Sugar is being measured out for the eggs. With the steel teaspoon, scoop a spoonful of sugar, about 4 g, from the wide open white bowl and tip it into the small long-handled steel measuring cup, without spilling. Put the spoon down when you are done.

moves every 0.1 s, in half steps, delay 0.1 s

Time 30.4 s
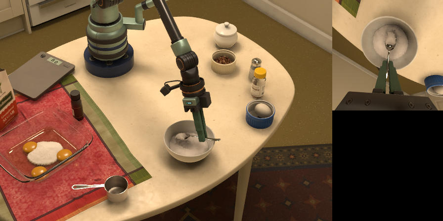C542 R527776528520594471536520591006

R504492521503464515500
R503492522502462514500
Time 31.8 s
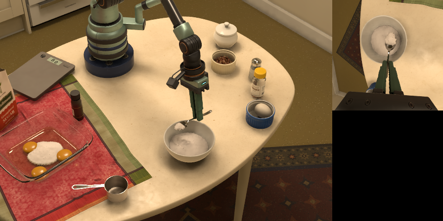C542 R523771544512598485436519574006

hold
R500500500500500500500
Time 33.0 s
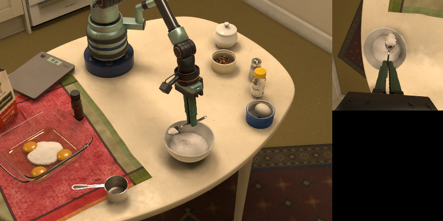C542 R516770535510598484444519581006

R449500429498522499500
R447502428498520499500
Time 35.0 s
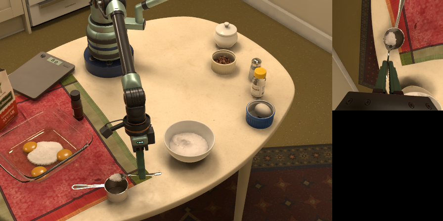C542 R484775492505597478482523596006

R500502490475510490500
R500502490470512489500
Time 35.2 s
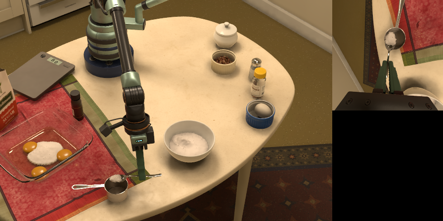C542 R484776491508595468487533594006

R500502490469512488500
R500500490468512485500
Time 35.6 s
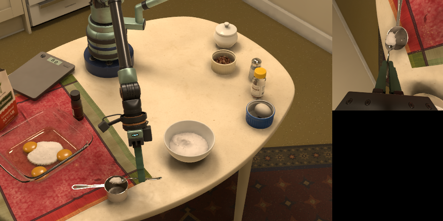C542 R484776489513583446501554584006

R497494490472512483500
R498492493471514482500
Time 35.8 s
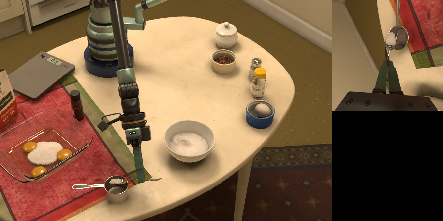C542 R484775487515576437508563577006

R498490493472514481500
R498488493473512479500
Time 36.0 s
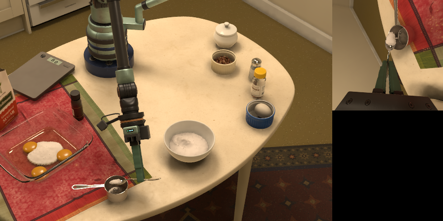C542 R483774487517567428517570569006

R498486496473512479500
R496486499473510479500
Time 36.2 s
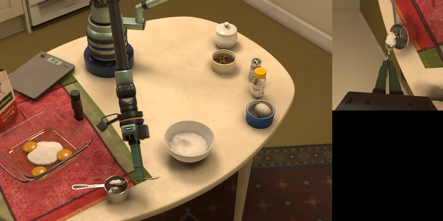C542 R483773486518558421526575561006

R494486498473510479500
R494486498472510478500
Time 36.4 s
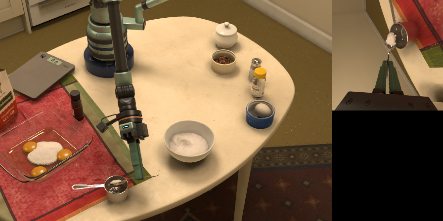C542 R483771486519548415534578552006

R494486501472508478500
R495484503473508476500
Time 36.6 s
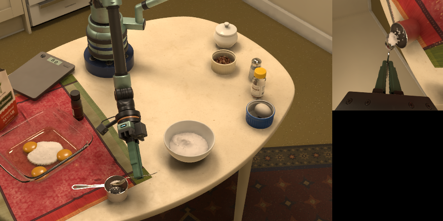C542 R482770486520537409542580542006

R492484504473506476500
R491486505474506477500
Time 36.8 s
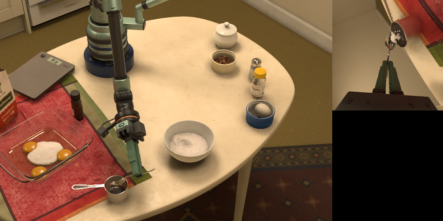C542 R481768487520529406549580535006

R492486507476504479500
R493490505481502485500
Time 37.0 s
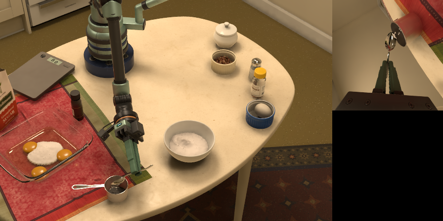C542 R480767488521515403558578524006

R495494503487502490500
hold
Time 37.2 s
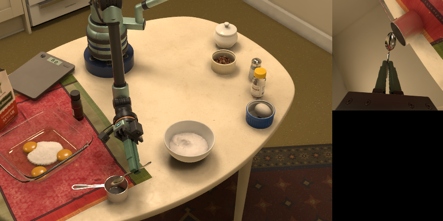C542 R480766488520509403561577520006

R500498500498500499500
hold
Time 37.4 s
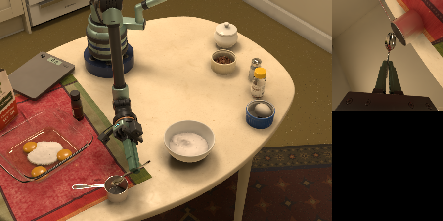C542 R480766488520509402561577520006

hold
hold
hold
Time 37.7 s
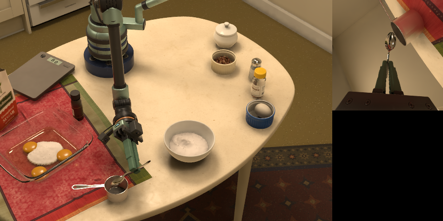C542 R480766488520509402561577520006

hold
R502492504507500498500
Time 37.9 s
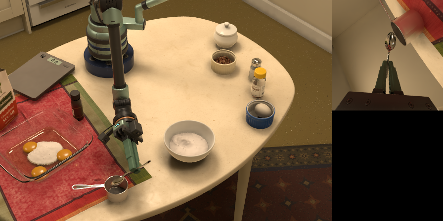C542 R480766488520509402561577520006

R501482511515500497500
R504468521529500495500
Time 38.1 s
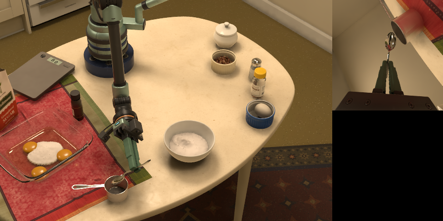C542 R480764489521514403562575524006

R507458531539502492500
R508462545544504486500
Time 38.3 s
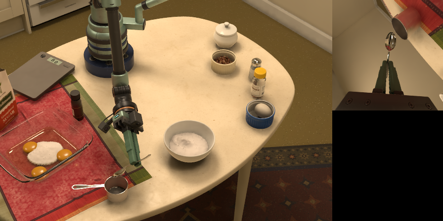C542 R481759493521527406564568534006

R511474557546506483500
R514486564545508482500
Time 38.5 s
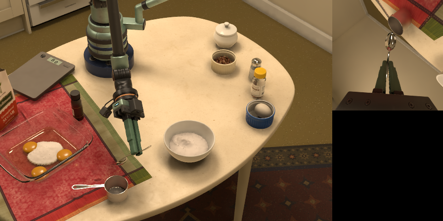C542 R482756499521542412570557544006

R513492568543512478500
R515498572543516478500
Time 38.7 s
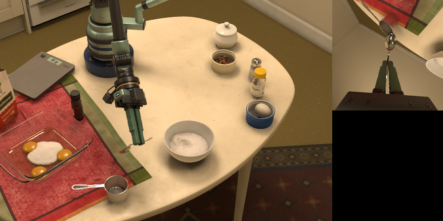C542 R483755506521554418576543548006

R518504575543516478500
R516508576542520479500
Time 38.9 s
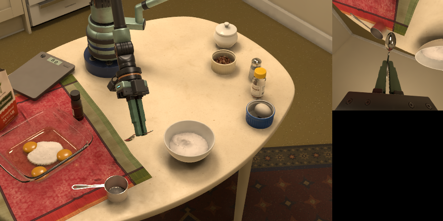C542 R484755515521565427582529549006

R517510579540522481500
R517512582541522484500
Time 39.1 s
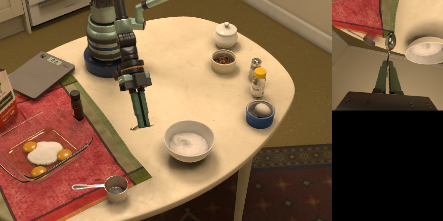C542 R486756523521573435588515545006

R517514585541524486500
R519518586541528486500
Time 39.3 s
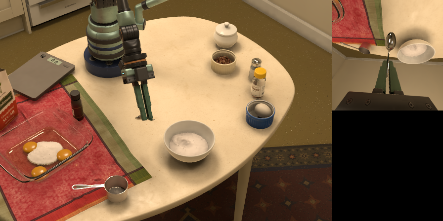C542 R487758532520582446592503539006

R521522590541530489500
R520526594539530492500
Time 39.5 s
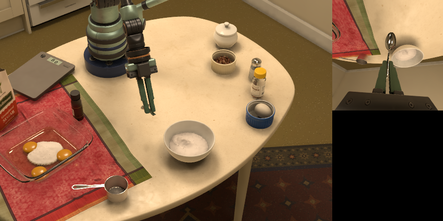C542 R489760542518588457596494528006

R522532598539530495500
R522536601537532498500
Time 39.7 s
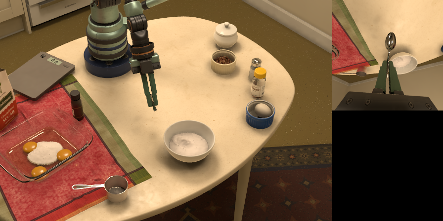C542 R491763553516593468598488515006

R524542605536532503500
R524546605533530506500
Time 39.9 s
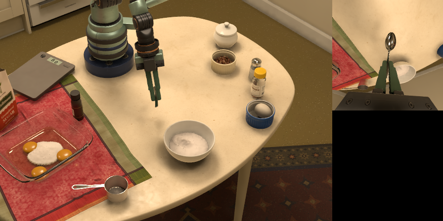C542 R493767564513597479599487501006

R522548601529528508500
R522552596524526511500
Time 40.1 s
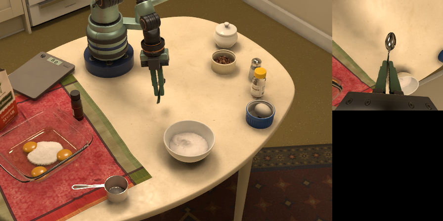C542 R495773575508599489599491489006

R519556586520522513500
R514562560513514510500
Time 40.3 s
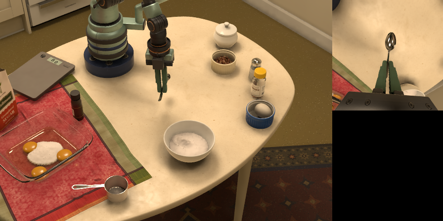C542 R497777582504600495598495482006

R507566533506506505500
R505558514503502502500
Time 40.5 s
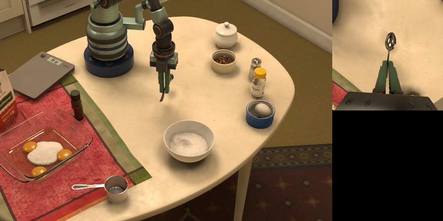C542 R498786588500600500597499477006

R502544504
R501530498
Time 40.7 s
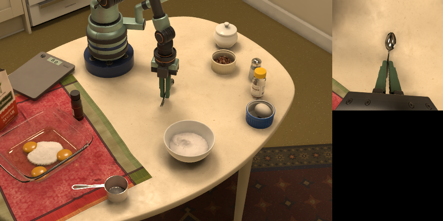C542 R499791589500600500597500477006

R501516498
R500506500
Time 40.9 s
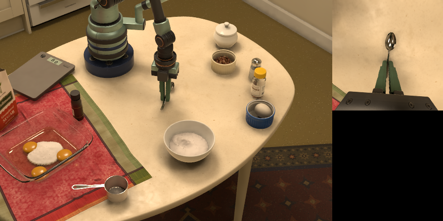C542 R499793589500600500597500477006

hold
hold
R500502500500500500526
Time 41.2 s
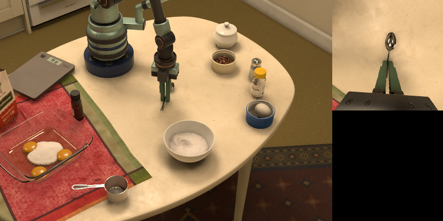C542 R499793589500600500597500477006

hold
hold
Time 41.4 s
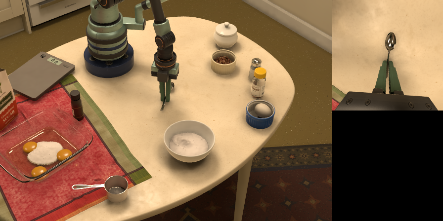C542 R499793589500600500597500477018

hold
R500490500
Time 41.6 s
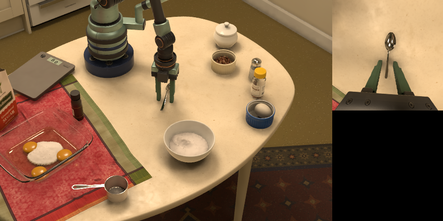C542 R499793589500600500597500477032

R500474500
R500450500
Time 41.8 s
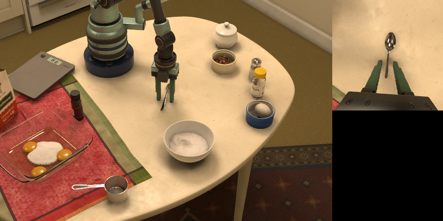C542 R499792589500600500597500477032

R500424500
R501410498
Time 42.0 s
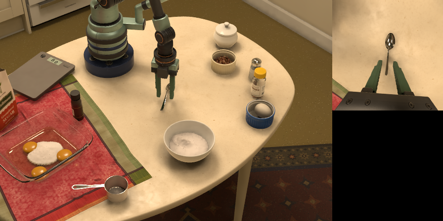C542 R499785589500600500597500477032

R500406500
R500418500
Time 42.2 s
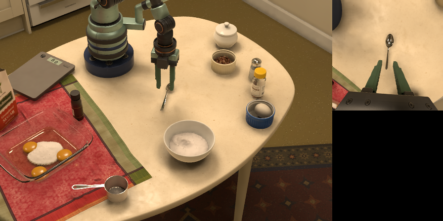C542 R499775589500600500597500477032

R500440500
R500466500
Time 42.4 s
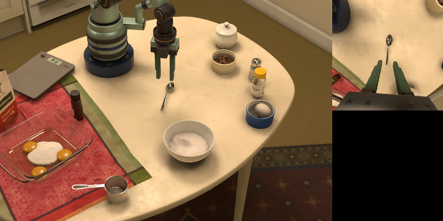C542 R499768589500600500597500477032

R500486500
hold
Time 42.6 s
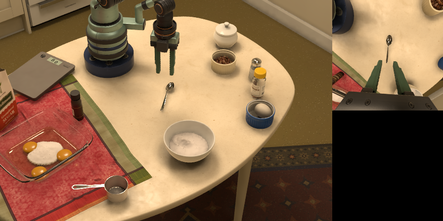C542 R499763589500600500597500477032

hold
hold
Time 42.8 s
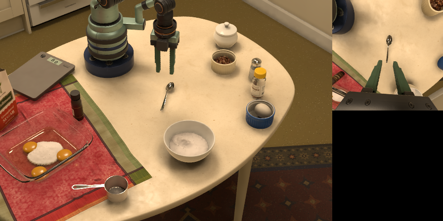C542 R499763589500600500597500477032

hold
hold
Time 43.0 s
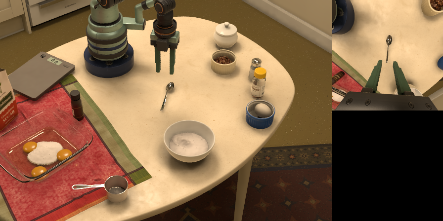C542 R499763589500600500597500477032

hold
hold
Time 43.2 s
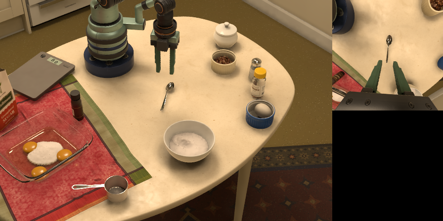C542 R499763589500600500597500477032

hold
hold
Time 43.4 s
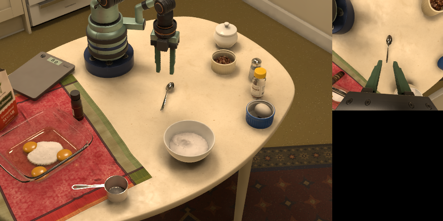C542 R499763589500600500597500477032

done
